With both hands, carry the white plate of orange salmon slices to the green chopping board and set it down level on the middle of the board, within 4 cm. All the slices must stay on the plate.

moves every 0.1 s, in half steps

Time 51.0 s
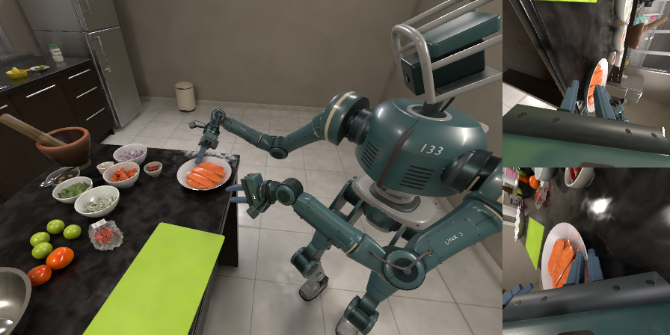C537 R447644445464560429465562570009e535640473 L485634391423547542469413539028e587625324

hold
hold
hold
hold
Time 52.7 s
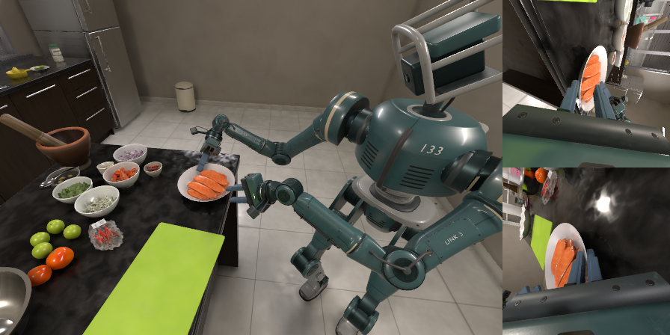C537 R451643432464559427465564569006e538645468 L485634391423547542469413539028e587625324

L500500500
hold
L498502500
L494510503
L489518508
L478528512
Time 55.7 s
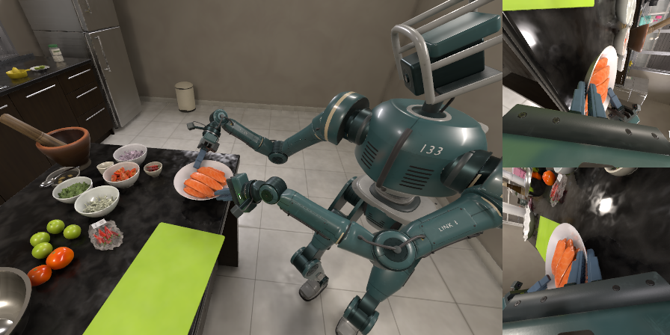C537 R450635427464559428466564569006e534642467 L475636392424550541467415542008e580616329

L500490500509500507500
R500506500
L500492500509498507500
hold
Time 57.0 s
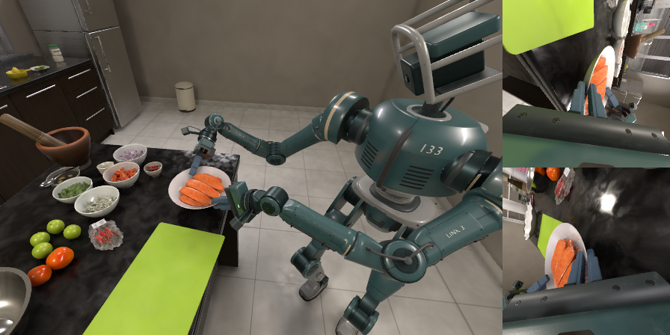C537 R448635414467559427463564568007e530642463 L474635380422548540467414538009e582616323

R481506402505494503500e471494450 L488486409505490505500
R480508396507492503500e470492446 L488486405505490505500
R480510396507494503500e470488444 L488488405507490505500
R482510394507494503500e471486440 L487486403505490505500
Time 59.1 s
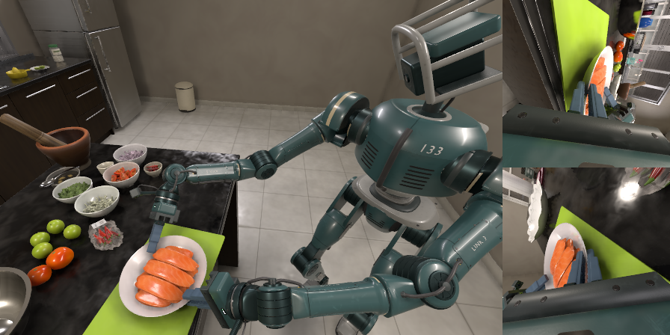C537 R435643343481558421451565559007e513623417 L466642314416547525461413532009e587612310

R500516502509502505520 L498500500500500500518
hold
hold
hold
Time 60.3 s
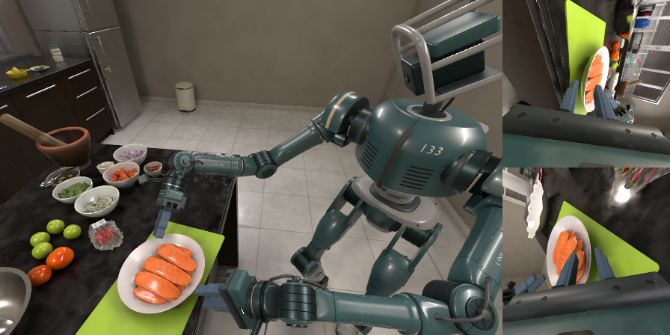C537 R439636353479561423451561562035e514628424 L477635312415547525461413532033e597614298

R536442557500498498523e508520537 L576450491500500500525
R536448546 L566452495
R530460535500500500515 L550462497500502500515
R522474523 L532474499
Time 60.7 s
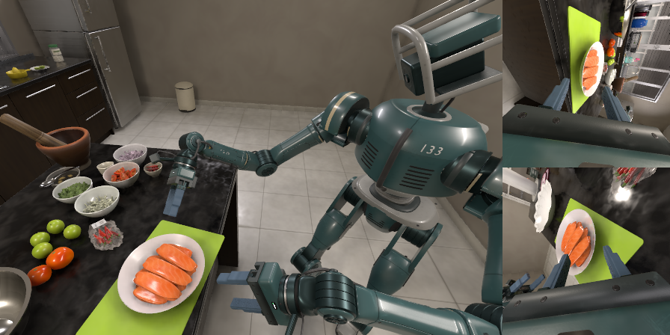C537 R446626363479561423451561562060e515632432 L490626310415547525461414532060e609614287

R512486512 L518484499
R505494503
hold
hold
L500500502
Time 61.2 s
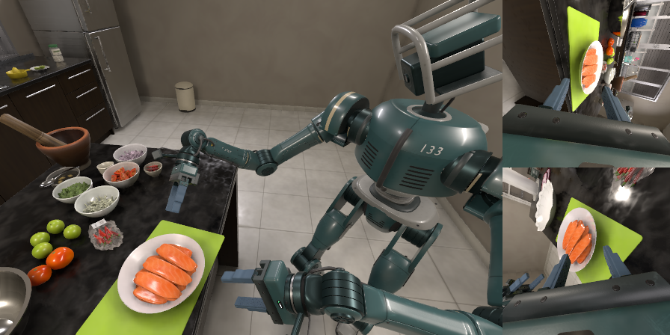C537 R447625364479561423451561562060e516632433 L492624310416547525461413532060e611613286

hold
hold
hold
hold
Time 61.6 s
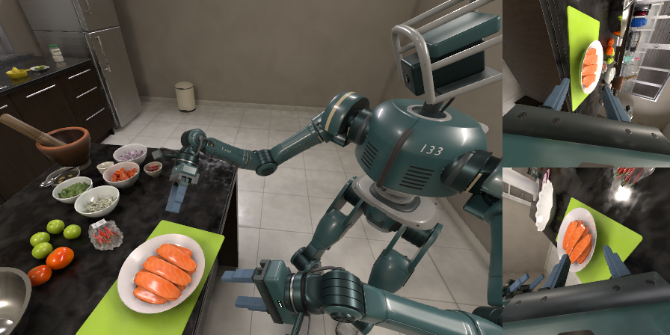C537 R447625363479561423451561562060e516632433 L492624311416547526461413532060e611613286

hold
hold
hold
hold
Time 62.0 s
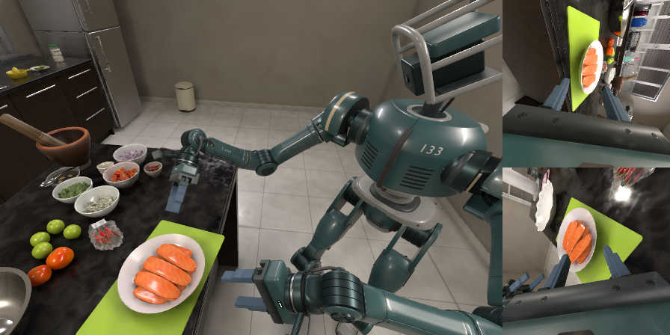C537 R447625363479561423451561562060e516632433 L492624311416547526461413532060e611613286

done
